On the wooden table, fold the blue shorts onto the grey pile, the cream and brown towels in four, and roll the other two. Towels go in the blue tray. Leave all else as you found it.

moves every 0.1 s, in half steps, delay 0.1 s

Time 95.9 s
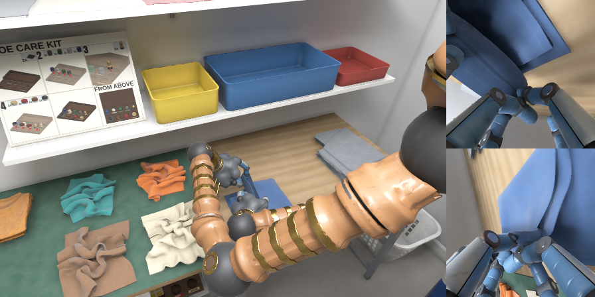C539 R532709418524561575427563473002t500491677i479500642m498513679r465500679e618643377 L520709451552578535427562472000t500505675i479500642m500485678r410500679e507645325

R482524490 L483524491
R486520491 L485520493
R487518493 L487520493
R494508494
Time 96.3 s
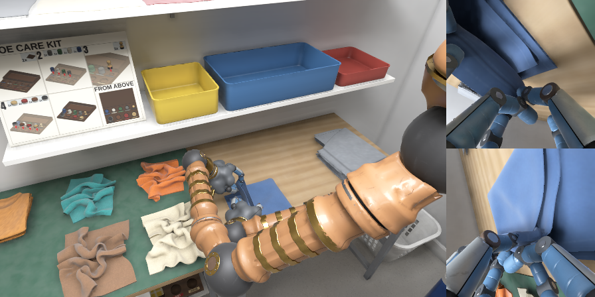C539 R527716416524561575427562473002t500492677i479500642m498513679r465500679e608632371 L515715449552578535427562472000t500505675i479500642m500485678r410500679e508646325

L500502497
hold
R506496500
hold
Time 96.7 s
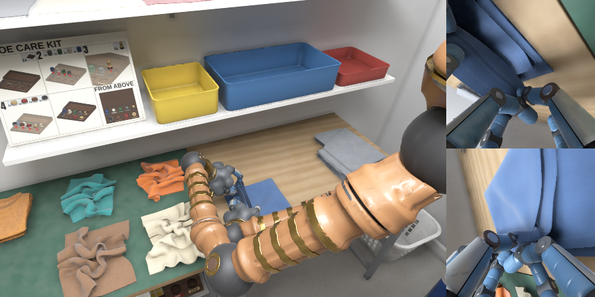C539 R526717416524562575426562472002t500492677i479500642m498513679r465500679e604627369 L515716449552578535427562471000t500505675i479500642m500485678r410500679e509646325

hold
hold
hold
L503496500
L506496500
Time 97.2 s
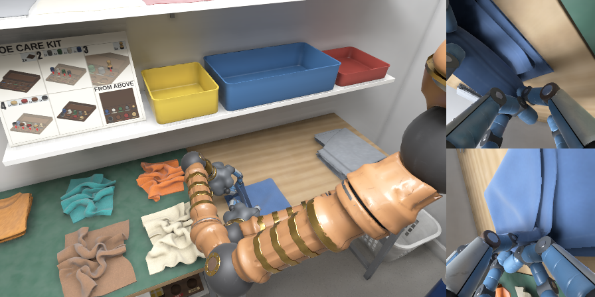C539 R526717416524562575426562472002t500492677i479500642m498513679r465500679e604627369 L515716449552578535426561471000t500505675i479500642m500485678r410500679e509646325

L506496500
hold
hold
Lt500499498m500502500
Lt500509500m500500501
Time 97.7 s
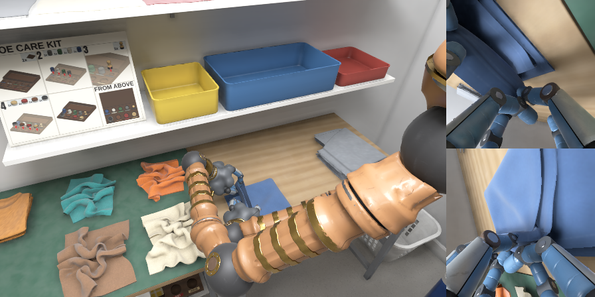C539 R526717416523562575426562472002t500492677i479500642m498513679r465500679e604627369 L515716449552578535426561471000t500505675i479500642m500485678r410500679e509646325

Lt500509500
Lt500509500
Lt500512501
Lt500514502
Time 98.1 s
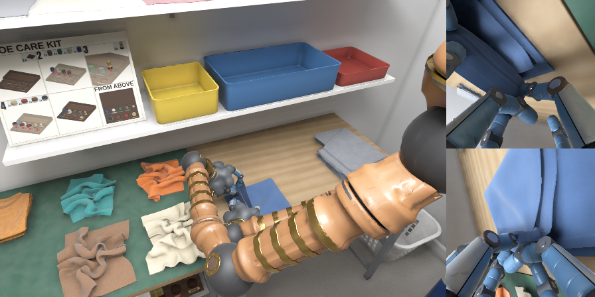C539 R526717416523562575426562472002t500492677i479500642m498513679r465500679e604627369 L515716449552578535426561471011t500515675i479500642m501485679r410500679e509646325

Lt500516503
Lt500512503
hold
Lt500503501
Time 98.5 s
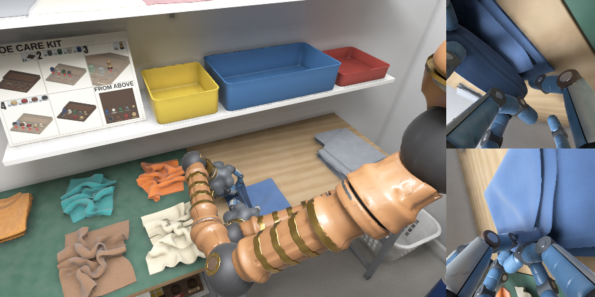C539 R526717416524562575426562472002t500492677i479500642m498513679r465500679e604627369 L515716449552578535426561471028t500533678i479500642m501485679r410500679e509646325

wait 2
Rt500494502m502507501
hold
Rm502507501
Rm501507500
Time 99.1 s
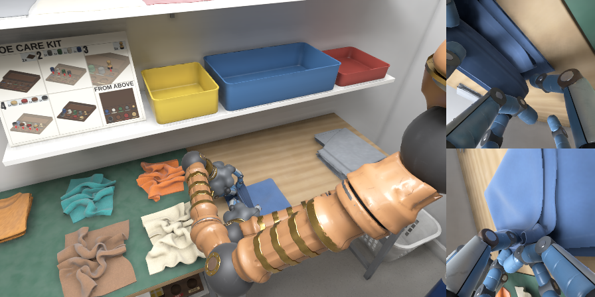C539 R526717416523562575426562472012t500487679i479500642m500518680r465500679e604627369 L515716449552578535426561471030t500534679i479500642m501485679r410500679e509646325

Rt500499500m500507500
Rm500507500
Rm500507500
Rm500507500
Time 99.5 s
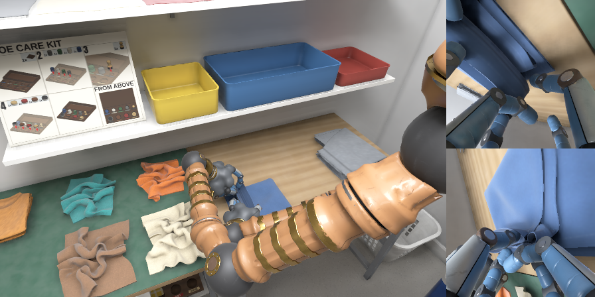C539 R526717415524562575426562472021t500485679i479500642m500526680r465500679e604627369 L515716449552578535426561471030t500534679i479500642m501485679r410500679e509646325

Rm500507500
Rm500506500
hold
hold
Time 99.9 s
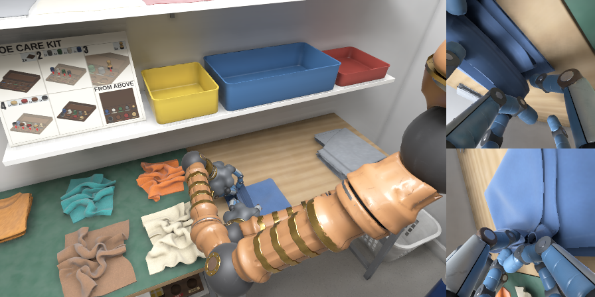C539 R526717416524562575426562472028t500485679i479500642m500533679r465500679e604627369 L515716449552578535426561471030t500534679i479500642m501485679r410500679e509646325

hold
R497496494497500508500 L493498496498500507500
R486496491494500514500 L483498491496500513500
R483498491494500517500 L479498490494500517500
R480496491496500518500 L478498488493500518500e477478500
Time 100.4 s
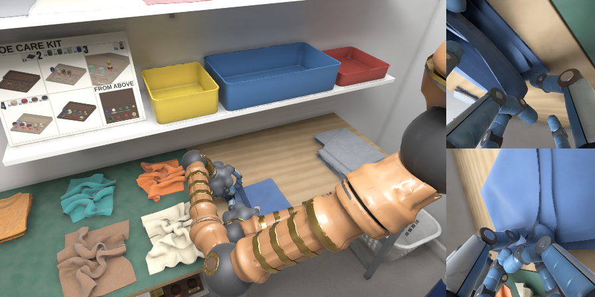C539 R524717414520565573423557471030t500485679i479500642m500535680r465500679e606630370 L513716448548581533424558470030t500534679i479500642m501485679r410500679e507645325

R479496490494500520500 L475498488493500518500
R473496487493498521500 L470494487493500521500
R470498487493498521500 L470496487491500523500
R470494487493500521500 L470492487493500521500
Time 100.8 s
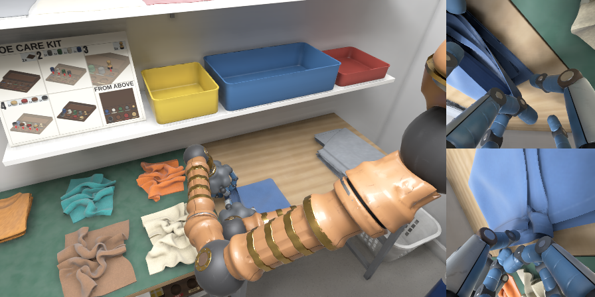C539 R518717412510571570416544468030t500485679i479500642m500535680r465500679e610635373 L506717445536589529416544467030t500534679i479500642m501485679r410500679e503641324

R479482490493500518500 L479482490494500517500
R487472493494500514500 L485472493494500514500m499501500
R490468496496500513500 L489468494494502514500
R494468494496500513500 L492468494496502513500
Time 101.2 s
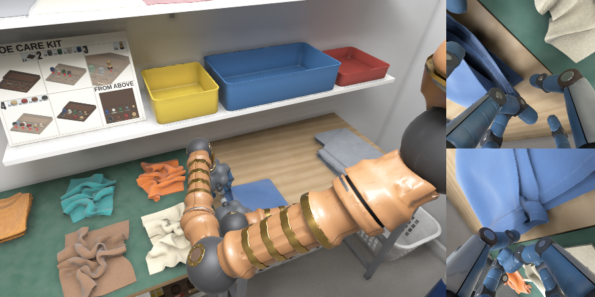C539 R512714410500575566411530466030t500485679i479500642m500535680r465500679e613639374 L500714443523594524411531465031t500534679i479500642m501484679r410500679e499637324

R511470497496500510500 L499470493496500510500
R528474500493500507500 L509472492497500508500
R538474502494500506500 L513472490497500508500
R541472502494500506500 L511472489496500507500e486482500
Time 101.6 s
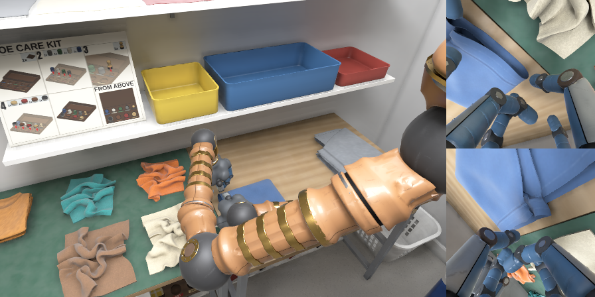C539 R513708409494578562409521465030t500485679i479500642m500535680r465500679e621646377 L499707442515597521409522465030t500534679i479500642m500485679r410500679e497634323

R540474500494500506500 L510472490496500507500
R538474502496502504500 L511474492497500506500
R538474502494502503500 L511474492498500507500
R537474503493502504500 L511474492497500508500
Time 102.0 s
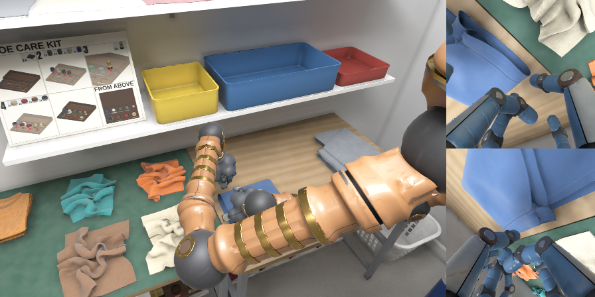C539 R521702409491581558408515464030t500485679i479500642m500535680r465500679e631654379 L501702440510598519408516465030t500534679i479500642m500485679r410500679e494630322

R538474502494502506500 L511472492496500507500
R538474502494502506500 L511472492497500506500
R538474502494502506500 L511472492496500507500
R537472500494500506500 L511474492497500508500
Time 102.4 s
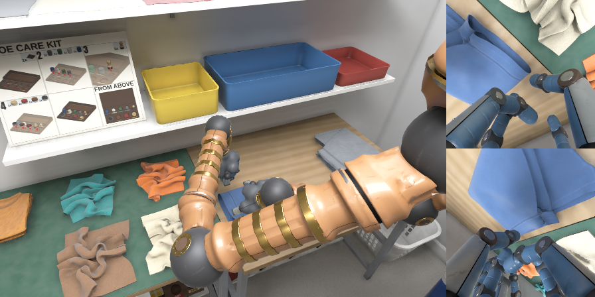C539 R529696410487584554407509464030t500485679i479500642m500535680r465500679e640660380 L503696438504598517407510464030t500534679i479500642m500485679r410500679e493628322

R537474500494500503500 L510474490497500508500
R538474502494502503500 L513472490497500506500
R538474502494502506500 L513472490497500506500
R535476502494502506500 L511476492496502507500
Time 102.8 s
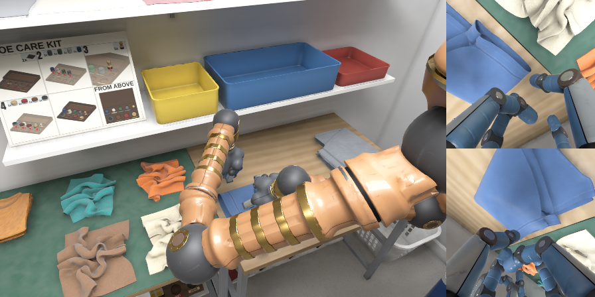C539 R537690410484586549407503464030t500485679i479500642m500535680r465500679e647663380 L504690436499599515407504464030t500534679i479500642m500485679r410500679e491626323

R521484502 L507484496
hold
R501500499 L501500499500500500500
hold
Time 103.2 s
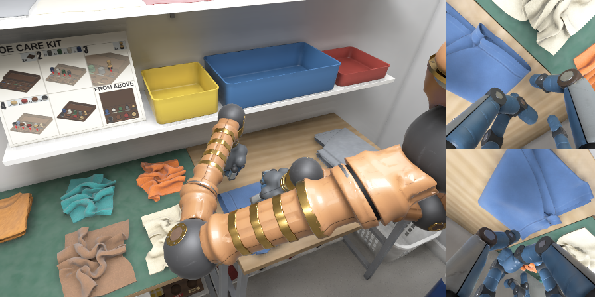C539 R541687411482586547407500464030t500485679i479500642m500535680r465500679e651665380 L506687435496599513407500464030t500534679i479500642m500485679r410500679e490624324

hold
L504496499
R506498500
R507498499 L504496499
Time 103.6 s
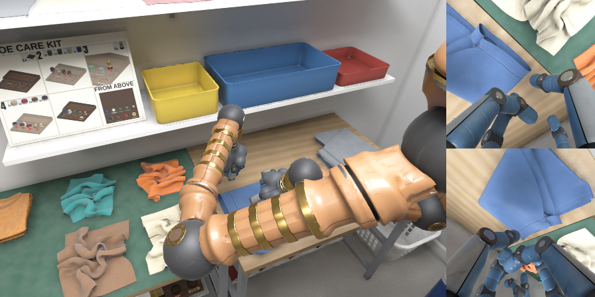C539 R541687411482586547407500465030t500485679i479500642m500535680r465500679e651665380 L505687435496599513407500464030t500534679i479500642m500485679r410500679e490624324

hold
hold
hold
B500496500
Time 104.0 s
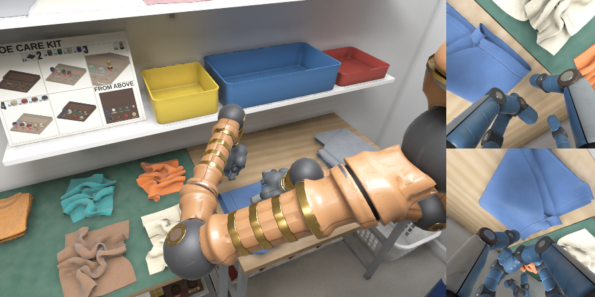C539 R542687410482586547407500465030t500485679i479500642m500535680r465500679e651665380 L506687435496599513407500464030t500534679i479500642m500485679r410500679e490624324

B500484500
B500468500
R511496503499500501500 B500456500
B500450500
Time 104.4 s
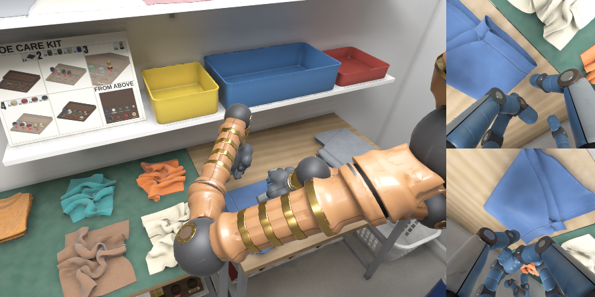C539 R549687414483586547406501465030t500485679i479500642m500535680r465500679e658665383 L514687438496599513407501464030t500534679i479500642m500485679r410500679e496624327

B500452500
B500460500
B500474500
hold
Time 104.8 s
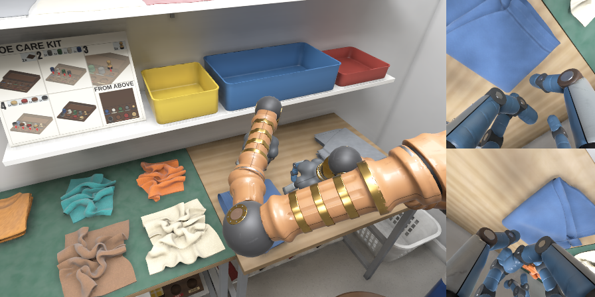C539 R570687422482587547406499465030t500485679i479500642m500535680r465500679e677665390 L534686446495599513407500464030t500534679i479500642m500485679r410500679e516624334

hold
hold
hold
hold
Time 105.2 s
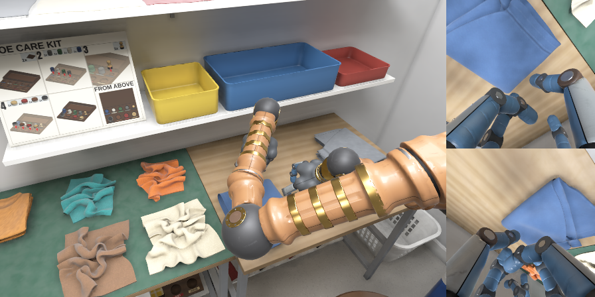C539 R568688421483587547407501464030t500485679i479500642m500535680r465500679e678665391 L532687445496599513407501464030t500534679i479500642m500485679r410500679e518624334

hold
hold
hold
hold
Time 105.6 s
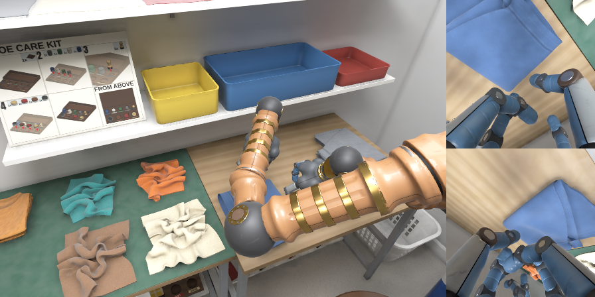C539 R570687422482587547406500465030t500485679i479500642m500535680r465500679e679665391 L534687446495599513407500464030t500534679i479500642m500485679r410500679e518624335

hold
R504500499
R506510500e499510501 L506508500e500512503
R503526500e496526501 L506526500e500528503
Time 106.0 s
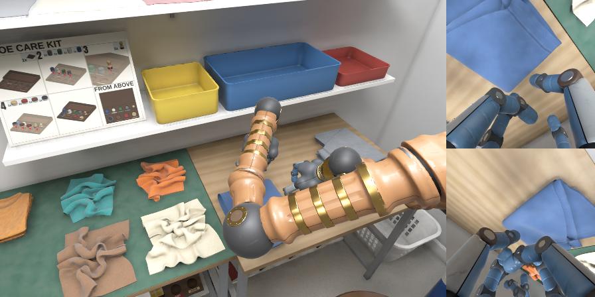C539 R569688421482587547407500464030t500485679i479500642m500535680r465500679e679665391 L533687446496599513407500464030t500534679i479500642m500485679r410500679e518624335

R503540500e496538501 L503540500e501540501
R501546499e499540501 L501546499e503544500
R501546499e499540501 L501546499e503544500
R501538499e497538500 L501538499e500540500
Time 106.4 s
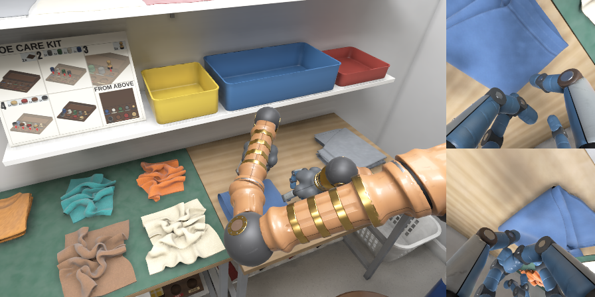C539 R570698422483587547406500465030t500485679i479500642m500535680r465500679e679673391 L534697446496599513407500464030t500534679i480500642m500485679r410500679e518632335

R504524499e493536501 L503526497e496534501
R504508499e491520503 Le496518501
R501500499
hold
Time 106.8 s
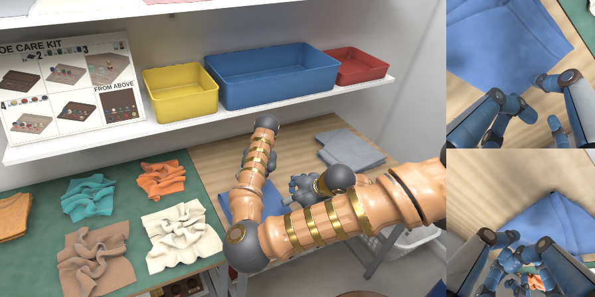C539 R569702422482587547407500464030t500485679i479500642m500535680r465500679e679681391 L534702446496599513407500464030t500534679i479500642m500485679r410500679e518639335

hold
hold
Lt500491502m500493500r514500501
Lr517500501
Lt500491502m500493501r514500502
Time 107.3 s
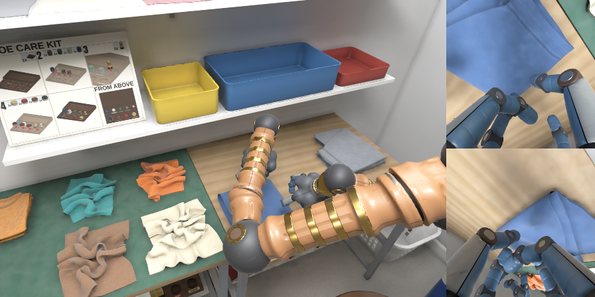C539 R569702422482587547407500465030t500485679i479500642m500535680r465500679e679680391 L534702446496599513407500464029t500533680i479500642m500484679r413500679e518639335

Lt500489500m500493500r511500502
Lt500487498m500493500r510500502
Lm500493500r511500501
Lt500494498m500493500r512500501
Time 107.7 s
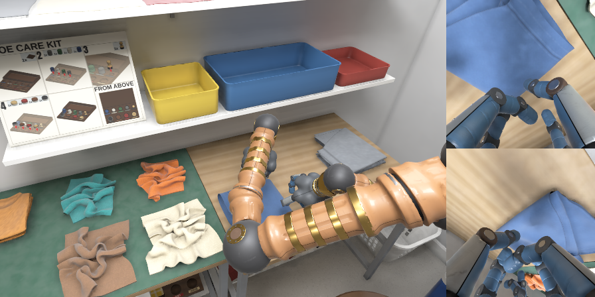C539 R569702422482587547407500465030t500485679i479500642m500535680r465500679e679680391 L534702446496599513407500464023t500518681i479500642m500475679r430500682e518639335

Lm500493499r512500500
Lm500493499r512500500
Lm500493499r512500500
Lm500492500r511500499
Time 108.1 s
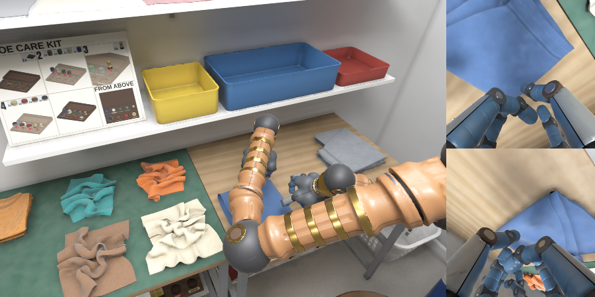C539 R569702422482587547407500465030t500485679i479500642m500535680r465500679e679680391 L534702446496599513407500464026t500512679i479500642m500467678r444500682e518639335

Lm500491500r512500499
Lm500490501r512500498
Lm500489501r511500498
Lm500489501r511500498
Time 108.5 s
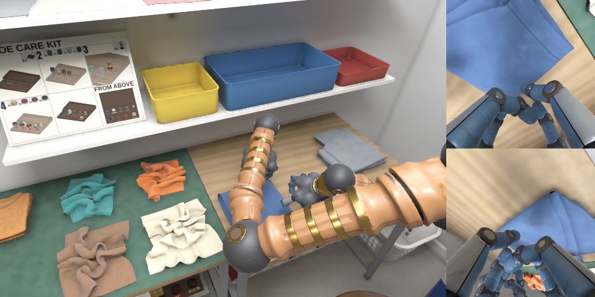C539 R569702422482587547407500465030t500485679i479500642m500535680r465500679e679680391 L534702446496599513407500464035t500512679i479500642m500457678r458500681e518639335

L501500499m500489500r509500498
Lm500489500r506500499
Lm500490500
hold
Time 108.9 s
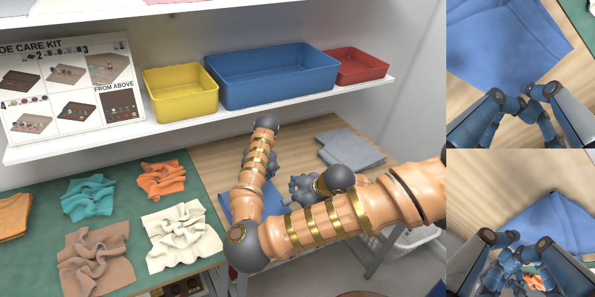C539 R569702422482587547407500465030t500485679i479500642m500535680r465500679e679680391 L534702446496599513407500464048t500512679i479500642m500444679r469500679e518639335

L503498500
Rt500490499m500493500r492500499
Rm500493501r492500500
Rt500490499m500493500r491500500
